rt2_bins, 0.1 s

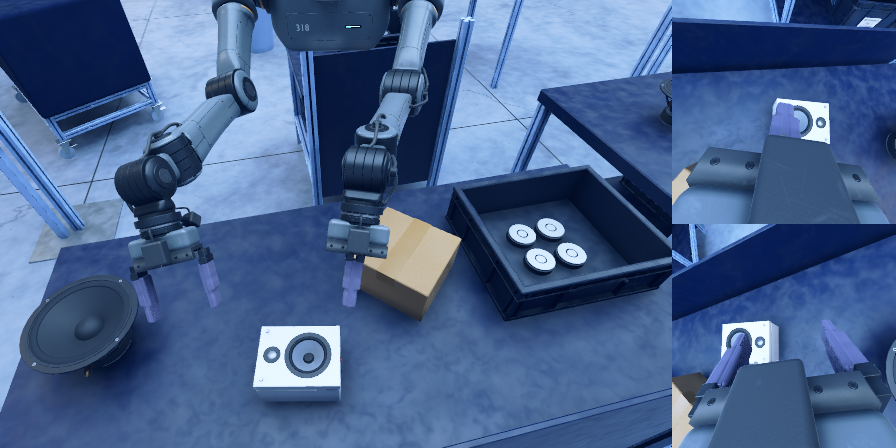R 835 -227 252, 63 23 -74, 15 -97 -17, 94. L 825 43 261, 69 -14 -71, -9 -99 10, 0. Base. Camera 1151 37 788, -68 -2 -73, -1 100 -2

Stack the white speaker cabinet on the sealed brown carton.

0 128 128 121 128 128 128 0 128 128 121 128 128 128 255 128 128 128
